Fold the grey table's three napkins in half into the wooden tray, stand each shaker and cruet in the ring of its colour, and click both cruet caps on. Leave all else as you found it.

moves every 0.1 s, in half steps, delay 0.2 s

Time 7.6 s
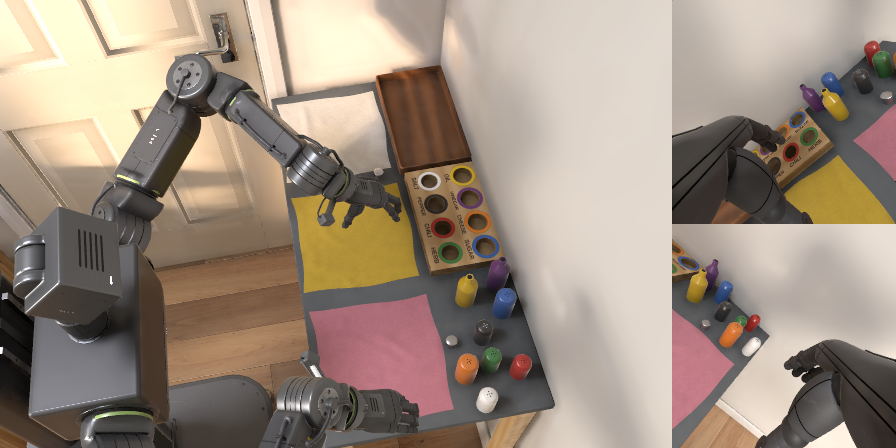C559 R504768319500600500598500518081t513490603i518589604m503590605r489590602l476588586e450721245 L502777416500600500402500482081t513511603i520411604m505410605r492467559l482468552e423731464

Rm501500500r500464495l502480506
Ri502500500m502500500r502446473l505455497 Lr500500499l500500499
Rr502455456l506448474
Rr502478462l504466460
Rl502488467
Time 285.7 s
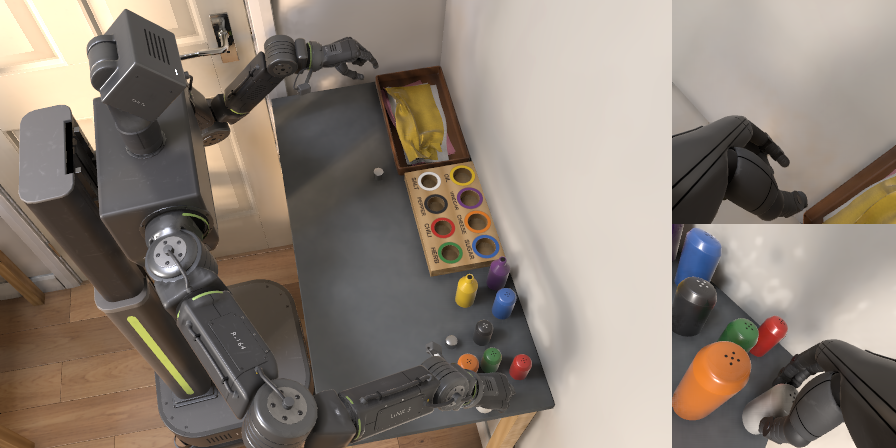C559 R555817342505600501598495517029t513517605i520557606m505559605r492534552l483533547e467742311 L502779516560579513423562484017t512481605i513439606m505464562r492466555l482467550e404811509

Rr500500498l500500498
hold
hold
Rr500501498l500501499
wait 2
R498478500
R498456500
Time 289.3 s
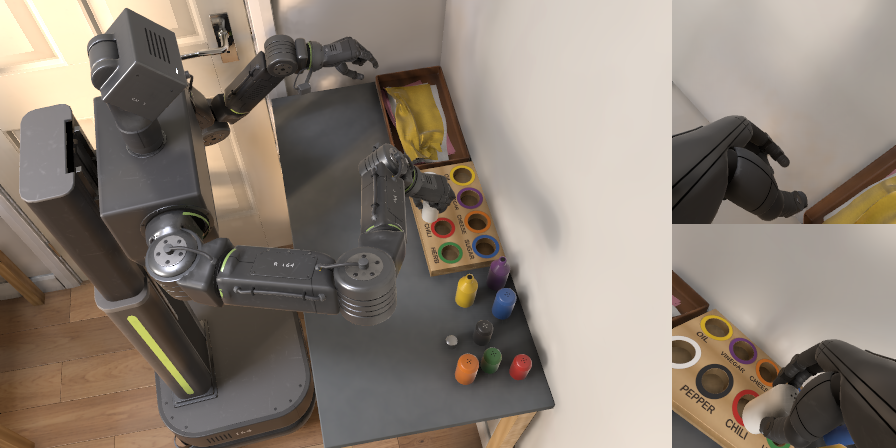C559 R534797440505600501598495517028t513517604i520557605m505559605r491536547l482535543e499734359 L502779516560579513423562484017t512481605i513439606m505464562r492466555l482467550e404811509

R507530611e499522620
R510536605e493536614
R509536589e489534593
R509530567e488530573
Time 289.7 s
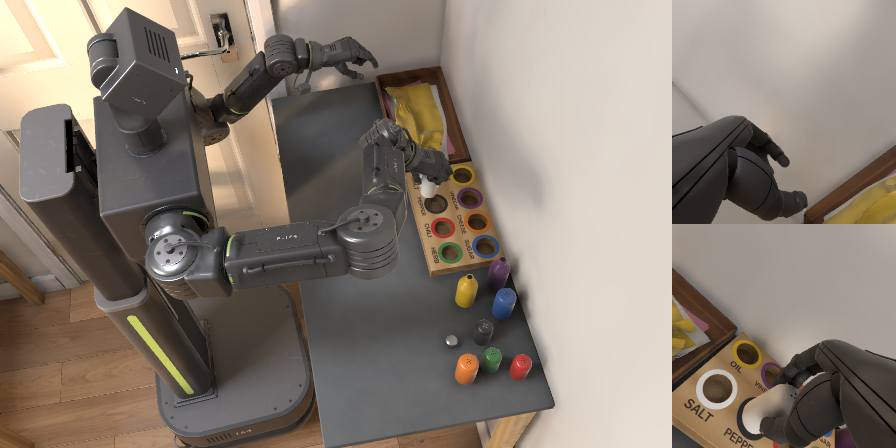C559 R535802458505600500598495517028t513517604i520557605m505559605r491536547l482535543e501735379 L502779517560579513423562484017t512481605i513439606m505464562r492466555l482467550e404811509

R505518539e493524544
Re496514522
hold
hold
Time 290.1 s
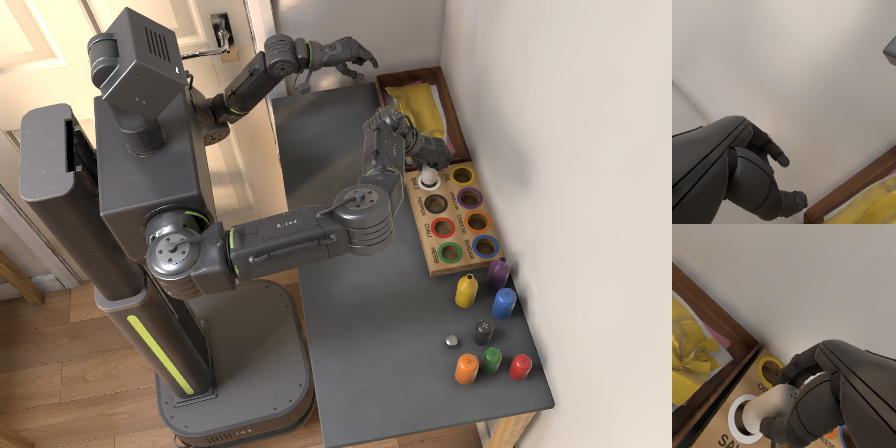C559 R536806469505600500598495517028t513517604i520557605m505559605r491536547l482535543e499740392 L502779517560579512423562484017t512481605i513439606m505464562r492466555l482467550e404811509

hold
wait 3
R500498494
R501498492
hold
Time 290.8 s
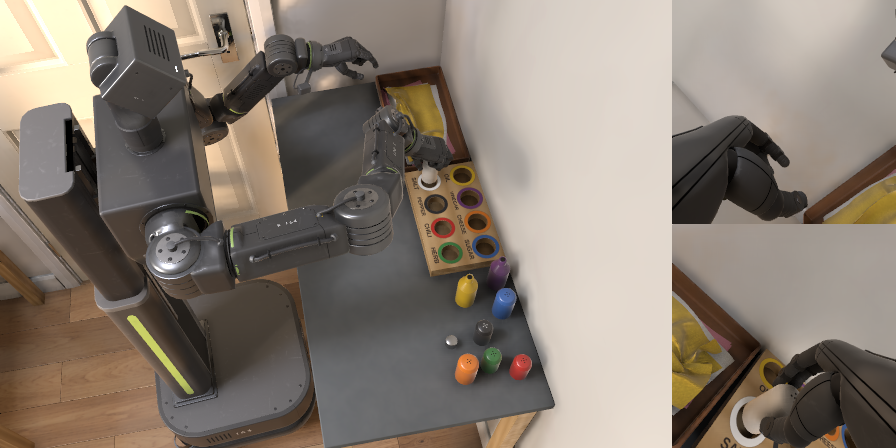C559 R536807470505600501598495517028t513517604i520557605m505559605r491536547l482535543e499740393 L502780517560579512423562484017t512481605i513439606m505464562r492466555l482467550e403810509

Rt499516497
hold
hold
hold
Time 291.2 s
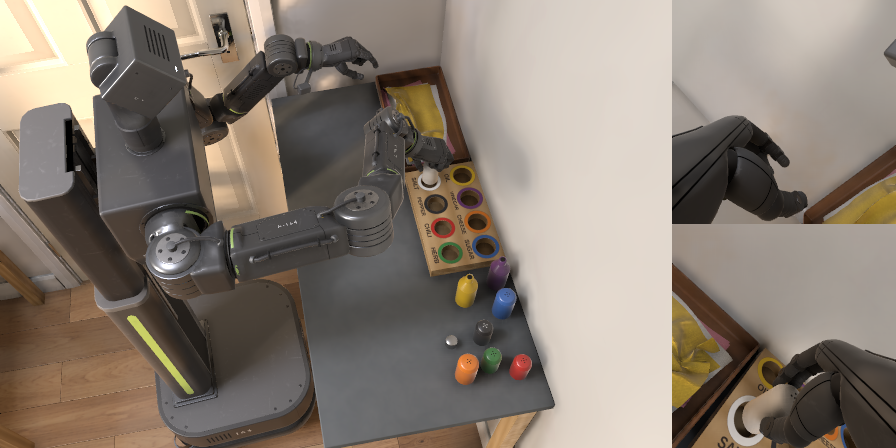C559 R537807469505600501598495517028t513517604i520557605m505559605r491536547l482535543e499740392 L502779517560579512423562484017t512481605i513439606m505464562r492466555l482467550e403810509

R498502500
R496506502
R496510502
R496512500
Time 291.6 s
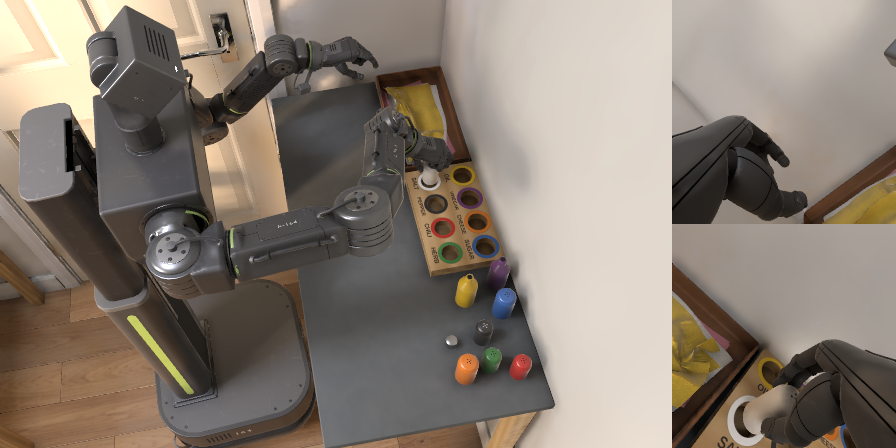C559 R537807469505600501598495517028t511517605i520556605m505559606r491536547l482535543e499740392 L502779517560579512423562484017t512481605i513439606m505464562r492466555l482467550e403810509

R498512498t502516496
R498512498
R500512498
R498512498
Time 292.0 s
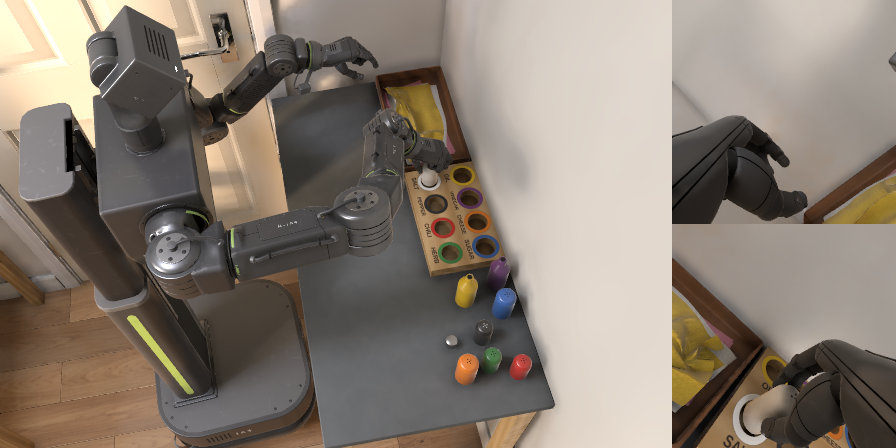C559 R536809469505600501598495518028t511517605i520556605m505559606r491536547l482535543e499742393 L502779517560579512423562484017t512481605i513439606m505464562r492466555l482467550e403810509

R498512498
R498512498
R498512496
R498512496
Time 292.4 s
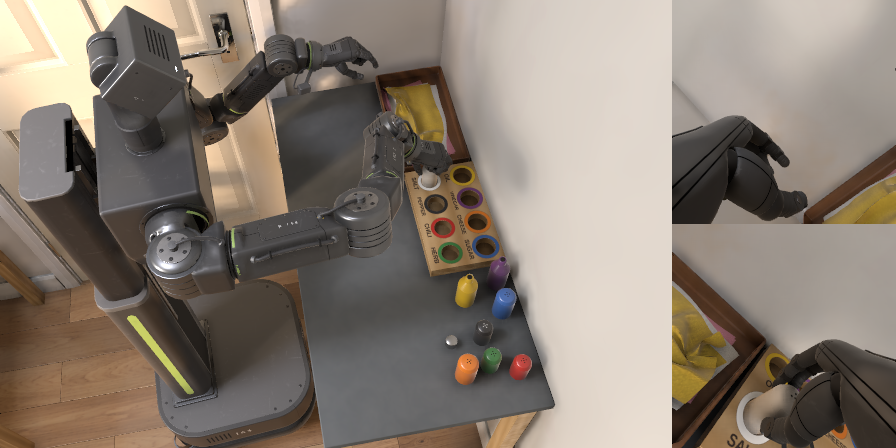C559 R536811469505600501598495517028t512517604i520556605m505559606r491536547l482535543e499743394 L502779517560579512423562484017t512481605i513439606m505464562r492466555l482467550e403810509

R498512498
R498512498
R498512498
R498512498
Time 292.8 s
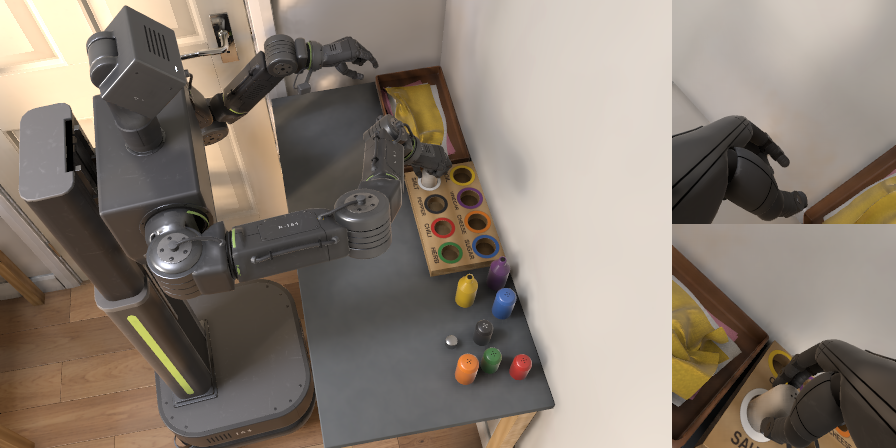C559 R536813469505600501598495517028t512517604i520556605m505559606r491536547l482535543e499745394 L502779517560579512423562484017t512481605i513439606m505464562r492466555l482467550e403810509

R498512498
R498498498
hold
hold
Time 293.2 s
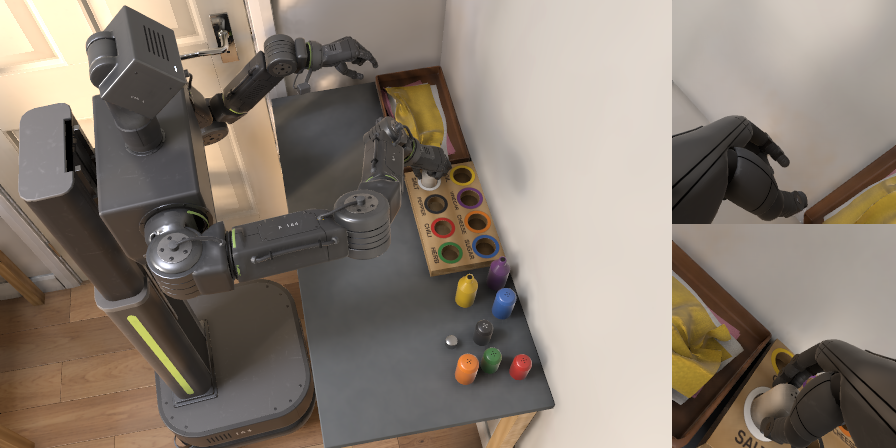C559 R536815469506600501598494518028t512517604i520557605m504559605r491536547l482535543e499746394 L502779517560579512423562484017t512481605i513439606m505464562r492466555l482467550e403810509

hold
hold
hold
Rt501512498i499494498m501494498
Rt500504500i500498500m500498500
